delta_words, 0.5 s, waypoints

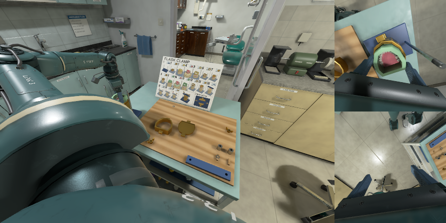R 428 190 -47, 0 100 0, -64 0 77, 110. L -276 375 567, 0 100 0, -56 0 83, 84. Base. Head 50 40. Camera 516, 0 65 76, 100 0 0

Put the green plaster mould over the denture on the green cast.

R right 0 L down 6 close 6 B500500500
